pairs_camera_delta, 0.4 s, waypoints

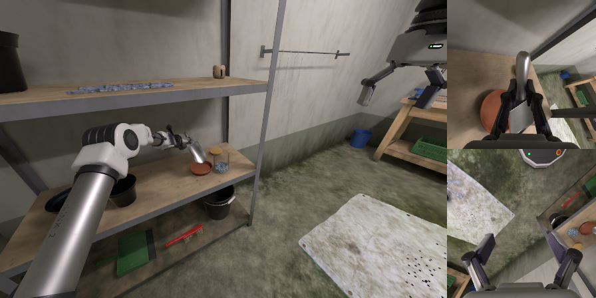R 372 -95 333, 0 87 50, -97 -13 23, 96. L -204 -47 898, 29 -5 95, 79 -55 -27, 16. Camera 617, 0 -86 -50

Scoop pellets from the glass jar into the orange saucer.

R: position x=+0 y=+0 z=+0 rotation rx=+0.1 ry=+0.0 rz=+0.1 | L: position x=+25 y=-42 z=-5 rotation rx=+2.0 ry=-8.0 rz=+2.1 grip=-16
